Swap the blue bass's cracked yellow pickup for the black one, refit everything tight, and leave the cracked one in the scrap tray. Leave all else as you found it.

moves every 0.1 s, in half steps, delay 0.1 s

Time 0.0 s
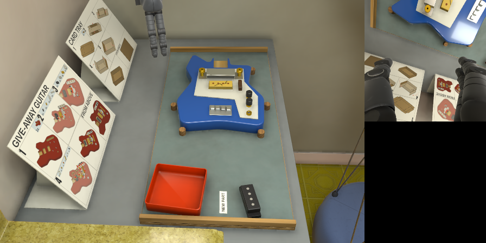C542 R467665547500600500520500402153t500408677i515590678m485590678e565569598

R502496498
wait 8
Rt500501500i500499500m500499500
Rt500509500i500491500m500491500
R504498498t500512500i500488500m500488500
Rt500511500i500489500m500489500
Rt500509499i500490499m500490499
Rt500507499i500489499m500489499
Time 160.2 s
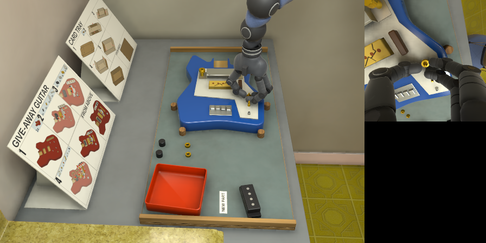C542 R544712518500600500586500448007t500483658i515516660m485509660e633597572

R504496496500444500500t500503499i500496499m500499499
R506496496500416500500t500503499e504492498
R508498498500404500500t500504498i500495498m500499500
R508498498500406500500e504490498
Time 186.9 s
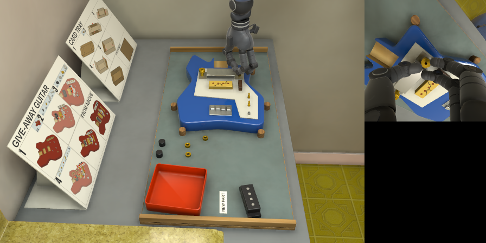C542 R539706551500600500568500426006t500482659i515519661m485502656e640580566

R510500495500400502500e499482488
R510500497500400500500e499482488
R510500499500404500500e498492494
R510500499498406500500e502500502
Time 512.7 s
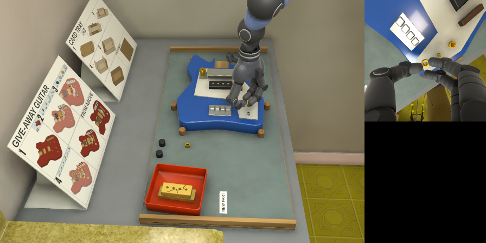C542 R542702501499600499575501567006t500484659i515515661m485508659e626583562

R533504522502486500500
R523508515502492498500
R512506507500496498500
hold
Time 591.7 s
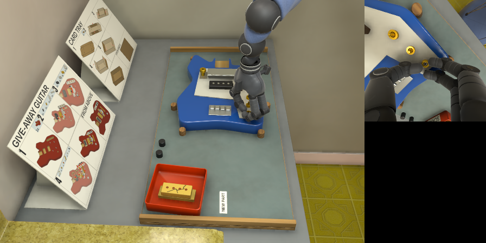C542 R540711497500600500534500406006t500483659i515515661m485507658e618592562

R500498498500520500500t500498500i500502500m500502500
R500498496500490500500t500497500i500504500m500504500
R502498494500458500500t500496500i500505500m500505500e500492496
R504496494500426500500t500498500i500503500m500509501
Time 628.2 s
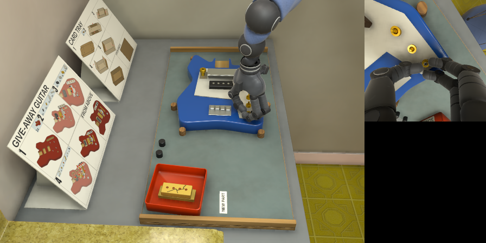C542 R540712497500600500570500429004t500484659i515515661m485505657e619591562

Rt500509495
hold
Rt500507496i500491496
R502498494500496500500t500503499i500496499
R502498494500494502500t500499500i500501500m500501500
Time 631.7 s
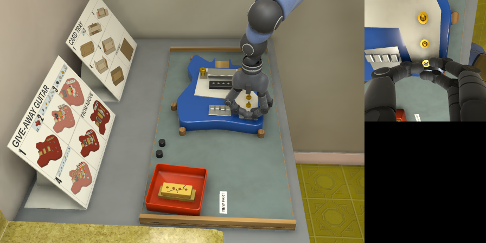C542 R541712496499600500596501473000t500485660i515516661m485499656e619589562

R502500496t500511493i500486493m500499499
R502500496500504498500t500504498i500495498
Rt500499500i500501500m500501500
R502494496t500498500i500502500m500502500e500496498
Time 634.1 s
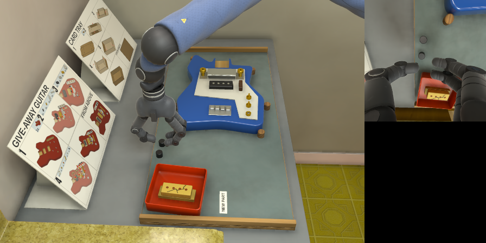C542 R470709463501600500600499492026t500475659i515523660m485523660e566592506

R500540498e492528506
R502530498e494524506
R502514498
hold
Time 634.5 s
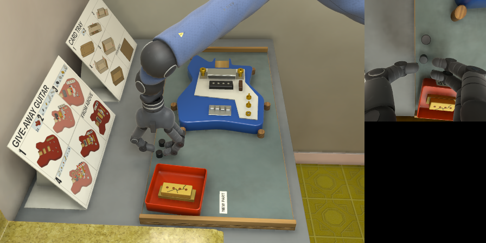C542 R470716463501600500600499492026t500475659i515523660m485523660e565595507

hold
hold
hold
R498502498
R496506500
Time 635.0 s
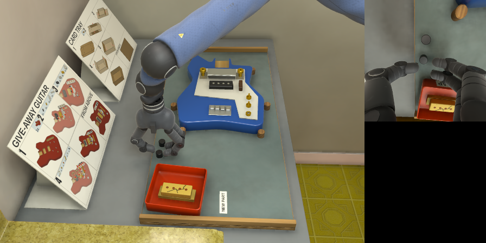C542 R470716463500600501600500492026t500475659i515523660m485523660e565596507

R498508500
R498506500t500501500
R500508498t500503499i500498499m500498499
R500508498t500501500i500499500m500499500
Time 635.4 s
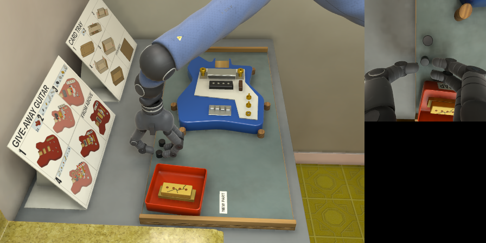C542 R469718463500600500600500492025t500476658i515523660m485523660e564597507

R502508498t500502499i500497499m500498499
R502506498t500504498i500496498m500496499
Rt500500501i500499500m500500501
Rt500499501i500501501m500501501
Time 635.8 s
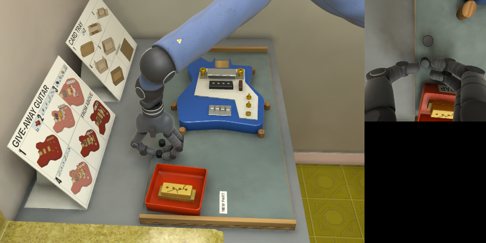C542 R469720463500600501600500492020t500478658i515520660m485521660e564598507

hold
R500498498
Rt500504500i500496500m500496500
Rt500505500i500495500m500495500
Rt500505500i500495500m500495500
Rt500504500i500495500m500495500
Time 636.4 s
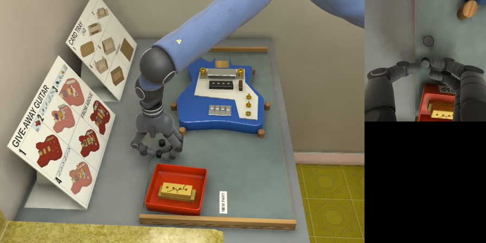C542 R469720463500600501600500492014t500481659i515518660m485517660e563598507

Rt500498500i500499500m500495500
Rm500495500
Ri500500499m500495500
Rm500495500
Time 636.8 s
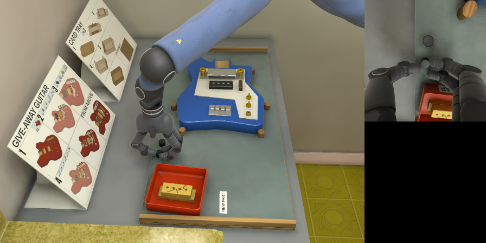C542 R469720463500600501600500492013t500480659i515517661m485512660e563598507

Rm500495500
Rt500503499i500498499m500499499
Rt500506498i500496498m500499498
Rt500504500i500497500m500499500
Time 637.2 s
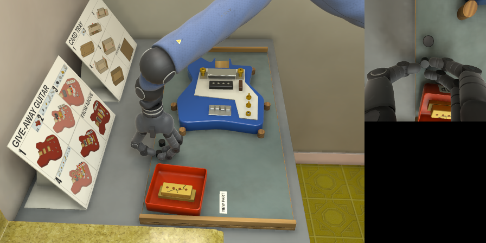C542 R469720463500600501600500492010t500480658i515516660m485508660e563598507

Rt500501500i500499500m500499500
Rt500503499i500497499m500498500
Rt500503498i500496498m500498499
Rm500498499
Rt500504498m500498499
Ri500495498
Rt500505498m500498500
R502494496
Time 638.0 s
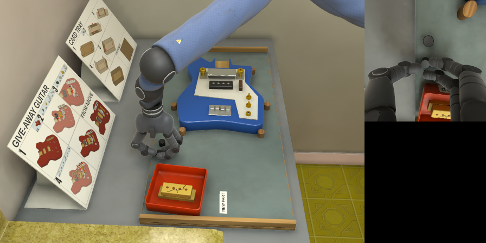C542 R469720463500600501600500492006t500482659i515517660m485505658e563598507

R502478496t500506497i500494497m500498499
R502458498
R502434500t500506497i500492496m500498499
R508422502500498500500
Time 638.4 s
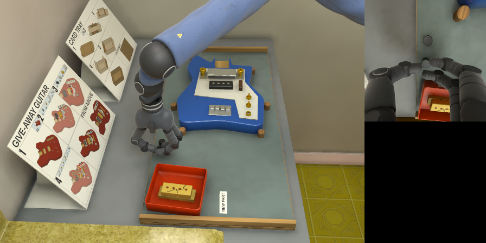C542 R469710463500600501600500492005t500483659i515517661m485503658e565594507

R531424518
R554440535
R571466548500498500500e552470565
R581488553e554480571
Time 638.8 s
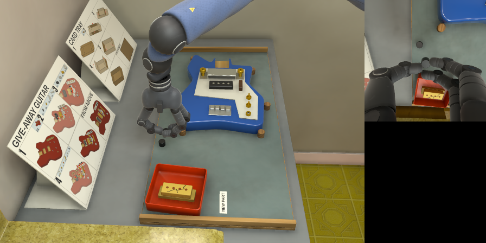C542 R479700470499600501600501493005t500483659i515517661m485502657e575584517

R583498553e554490573
R583498553500498498500e558494573
R583498553e558496569
R583498553500498498500e562496568
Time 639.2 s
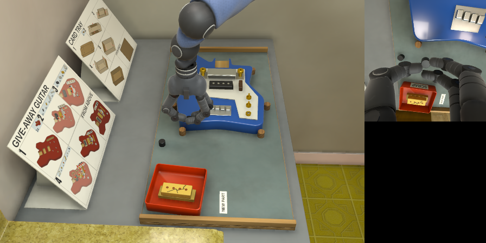C542 R497700482499600501600501495005t500483659i515517661m485502657e589581533

R583496553e564498566
R583498553500498498500e566500564
R581498553500498498500e567500560
R583496553500498498500e571502558
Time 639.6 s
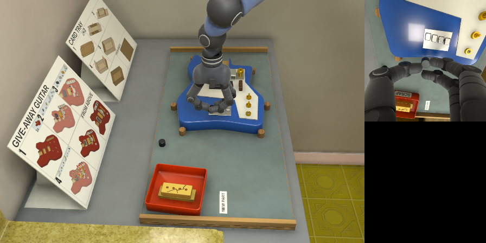C542 R516700494499600500600501496005t500483659i515517661m485502657e605580547

R583498553500498498500e573504556
R581498553500498498500
R573496546500498498500
R566496542500498498500
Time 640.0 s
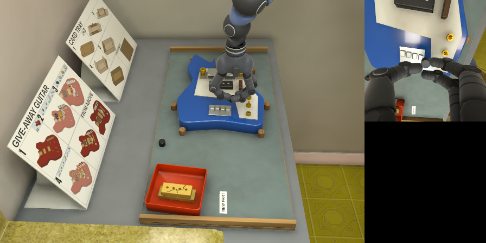C542 R533700506499600500600501497005t500483659i515517661m485502657e622581559

R556498535
R548502529e543506524
R535506520
R523506513500498498500
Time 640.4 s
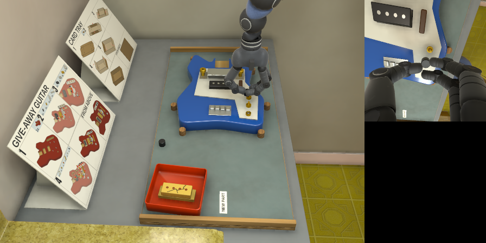C542 R544701513500600500600500498005t500483659i515517661m485502657e633582565

R512506505
hold
hold
hold
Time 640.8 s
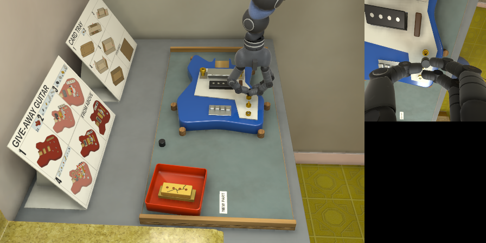C542 R545702513500600500600500499005t500483659i515517661m485502657e634583566

R502500506
R501504514
R501506516
R499502512
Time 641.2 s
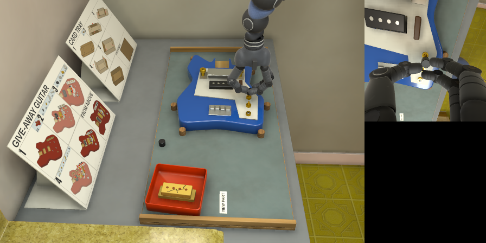C542 R545704517501600500600499499005t500483659i515517661m485502657e635584567

R500500506
hold
hold
hold
hold
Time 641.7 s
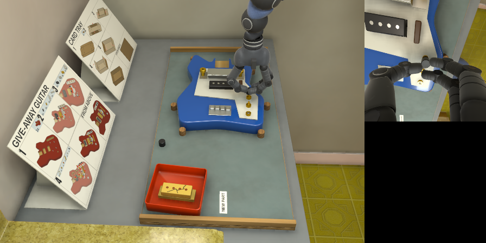C542 R545704517501600500600499499005t500483659i515517661m485502657e635584567

R502502498
R502504498
R500506498
R500506496
R502506496
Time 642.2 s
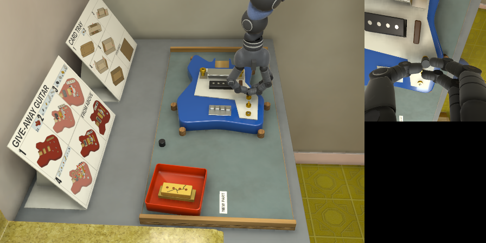C542 R545705517501600500600499499005t500483659i515517661m485502657e634585567

R502504498
R502504498
R500506498
R500506498
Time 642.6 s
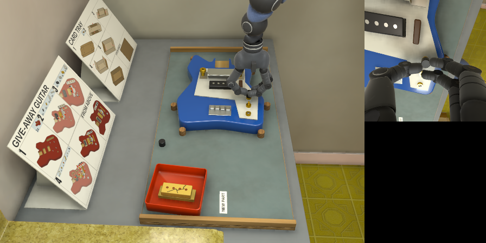C542 R545707517500600500600500499005t500483659i515517661m485502657e634586568

R502504498
R502504496
Rt500505498
R500498498
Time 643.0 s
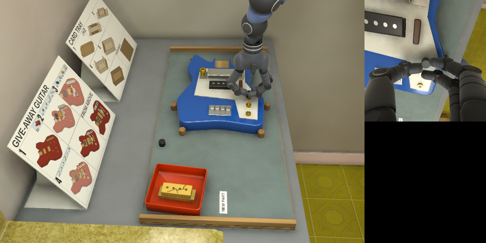C542 R545707517500600500600500499005t500483658i515518660m485502657e634586568

hold
R502498498
hold
hold
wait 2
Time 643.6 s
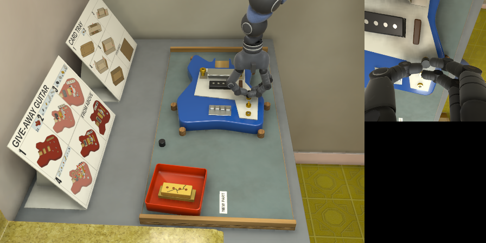C542 R545707517500600500600500499005t500483659i515517660m485502657e634586568

Rt500509496i500487494m500497499
Rt500515492i500483491m500492496
Rt500517490i500481489m500491494
Rt500518489i500479488m500492495
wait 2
R502504496m500495497
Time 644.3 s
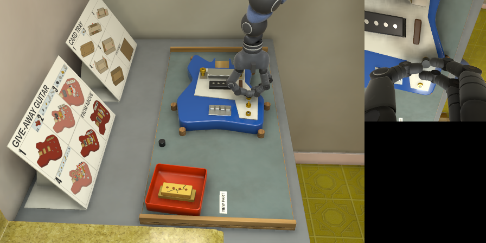C542 R545707517500600500600500499001t500484659i515518661m485496655e634586568

R502506496
R502510498
R504512498
hold
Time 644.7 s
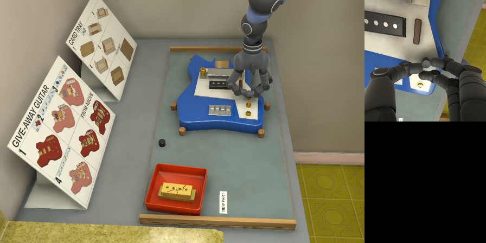C542 R544707517500600500600500499001t500484659i515518661m485496655e633587568

R504512498500500500500t500519488i500480490
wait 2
R504506498t500516490i500482492m500497498
R504500498t500514492i500483493m500499499
R502494498t500513493i500485494
R502490498t500512493m500501500
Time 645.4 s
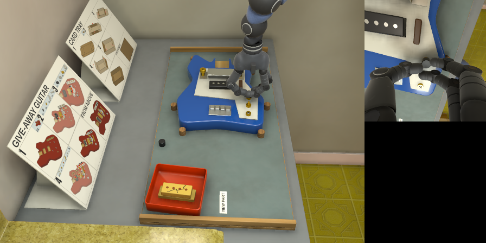C542 R544707517500600501600500499001t500484659i515518661m485496656e633587568

Rt500511493i500486494
Rt500511493
Rt500510493i500487494
hold
Rt500508495i500490495
Rt500503499i500497499
R502494498t500499500i500501500m500501500
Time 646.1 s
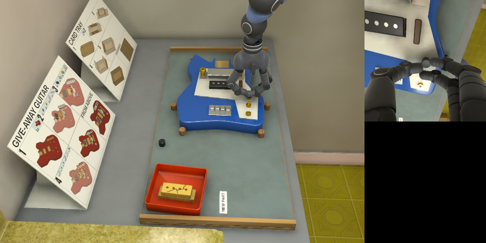C542 R544707517500600500600500499002t500484660i515518662m485498656e634587568

Rt500498500i500503500m500502500
R500492496t500496499i500504500m500504500
R496478494t500495499i500505500m500505500
R489466489t500498499i500502499m500514502
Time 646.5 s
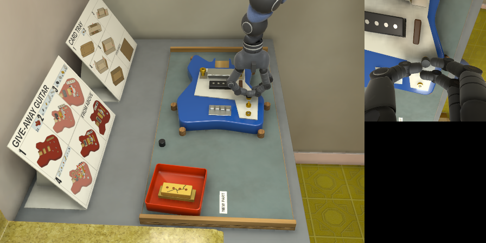C542 R544705517500600500600500499009t500480659i515521662m485501656e634586567

R463474476500502500500t500493499i500507498m500520503
R436490460t500496499i500504498m500518503e434490462
R419498449502502500500t500497500i500501499m500512502e417492451
R413498445i500498500e415498449
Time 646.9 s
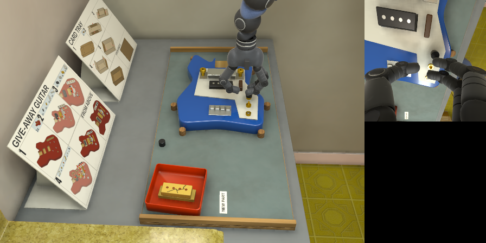C542 R534702511501600500600499498025t500475658i515526660m485519659e622583560

R413498445500502502500e419502449
R415498447e421504447
R415496447500502502500i500499500e421506443
R415498445
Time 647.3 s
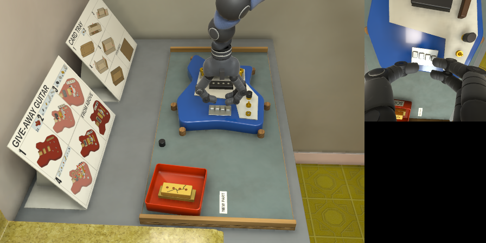C542 R515702500501600500600499497025t500475659i515524660m485522659e604582547

R413498445500502502500
R413498447500504502500
R415496447
R415496447502502502500e430512426
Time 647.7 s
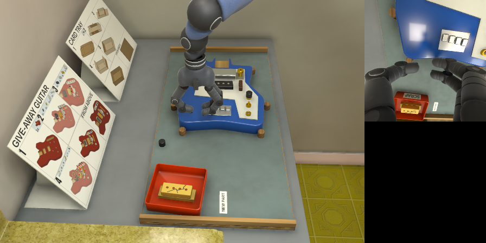C542 R495702489501600500600499494025t500475659i515523660m485522659e587585533

R413496445502502502500e430514420
R415500447e434520422
R428516456500502502500e444530435
R444532465
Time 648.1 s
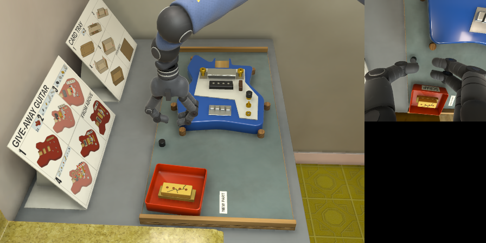C542 R477703478501600500600499493025t500475659i515523660m485522659e573588516

R471544480
R492550492
R500542498
R502530498
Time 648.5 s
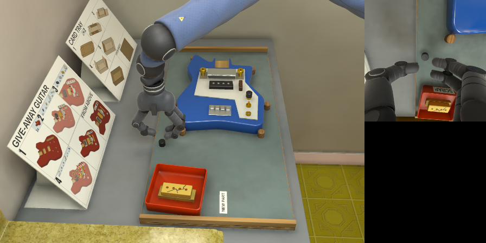C542 R471714475501600500600499493025t500475659i515523660m485522659e568595513

R502514498
hold
hold
hold
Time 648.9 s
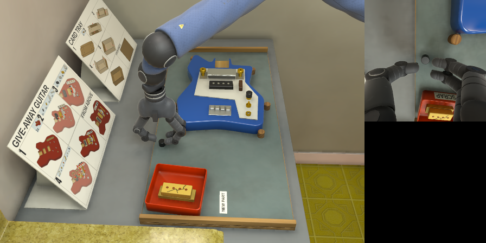C542 R471716475500600500600500493025t500475659i515523660m485522659e568596514

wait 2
R502502498
R502506500
R502508500t500503499i500498499m500499500
R502508498t500501500i500499500m500501501
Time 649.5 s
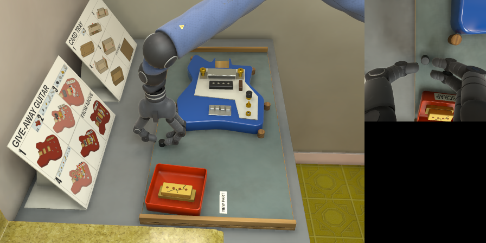C542 R471717475500600500600500493025t500476659i515523660m485522659e568597514

R502508498t500503499i500498499m500498500
R500506498t500505498i500496499m500496499
R500506498t500500501i500499500m500499500
R502506498t500498501
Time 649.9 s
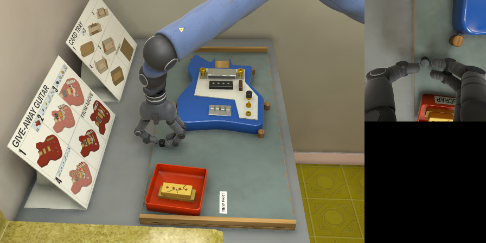C542 R471719475500600500600500492019t500480657i515520659m485520659e567599514

R502502498t500497501i500502501
hold
hold
Rt500506500i500495500m500495500
Ri500495500
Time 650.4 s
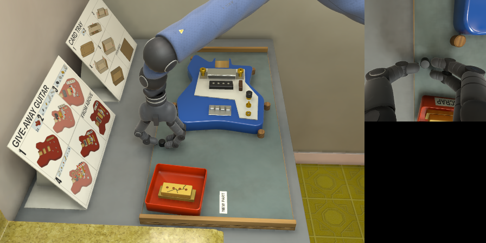C542 R471720475500600500600500492022t500477659i515521660m485521660e567599515

Ri500495500
Rt500503500i500495500m500495500
Rt500498500i500500499m500495500
Ri500500499m500495500
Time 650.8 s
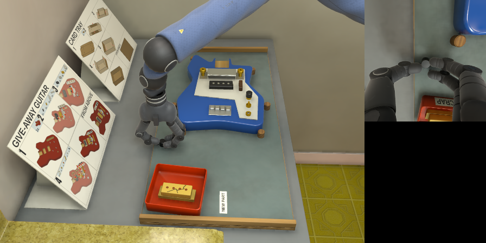C542 R471720475500600500600500493012t500482659i515517661m485514660e567599515

Rm500495500
Rm500495500
Rm500495500
Rt500503499i500499500m500500499
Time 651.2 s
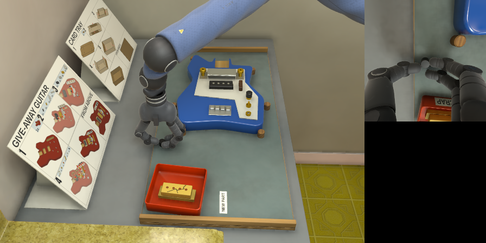C542 R471720475500600500600500493011t500480659i515517660m485508660e567599515

Rt500504500i500497500m500498500
Rt500506500i500496500
Rt500501499i500499499m500499500
Rt500503498i500498498m500499499
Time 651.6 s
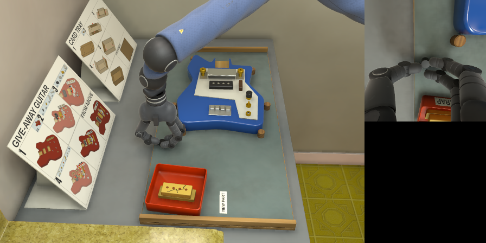C542 R471720475500600500600500493008t500482660i515517661m485507660e567599515

Ri500497498m500499499
Rt500504498m500498499
Ri500495499
Rt500504498m500498499
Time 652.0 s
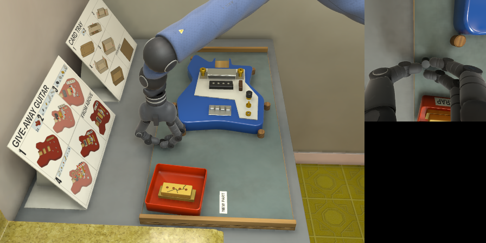C542 R471720475500600500600500493007t500483658i515518660m485506659e567599515

Rt500505498i500494498
R500488496
R500470496t500506497i500493497m500498499
R502448498
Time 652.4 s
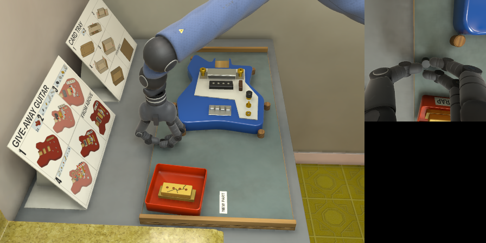C542 R470718475500600500600500493006t500483659i515518661m485504658e568597514

R504428500
R520422505
R543430514
R569452524500498500500
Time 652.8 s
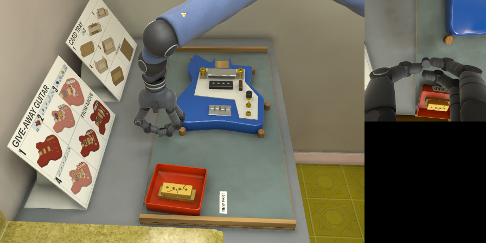C542 R475703477500600500600500492005t500483659i515518661m485503658e574588518

R584476531
R590492533500498498500e558490563
R590498533500498498500e559494559
R592498531500498498500e561494562
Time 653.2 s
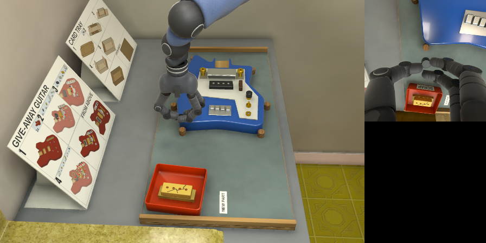C542 R494700484499600501600501494005t500483659i515518661m485503658e588584533

R592496531500498498500
R592498533500496498500
R590500533
R590498533
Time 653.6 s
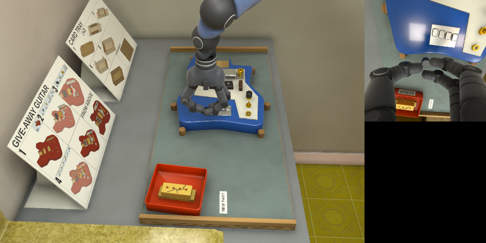C542 R514700491499600501600501496005t500483659i515518661m485503658e603583546

R590496533500498498500e567500552
R586496531e567500548
R579498527500498498500e560504541
R569498524e554506537
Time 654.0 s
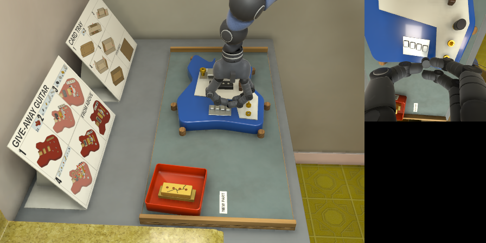C542 R531700498499600501600501497005t500483659i515518661m485503658e619582557

R557500519500498498500e544508531
R543502514e533510524
R531508510t500505498i500492496e521512517
R518508503500500498500e511510511
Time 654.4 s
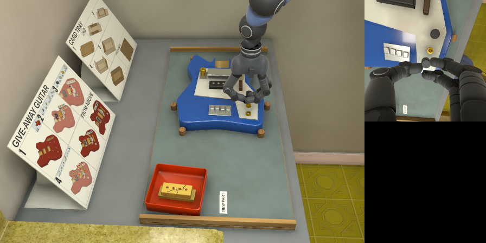C542 R542701502499600501600501499005t500483659i515518661m485503658e627584562

R508502500
hold
hold
hold
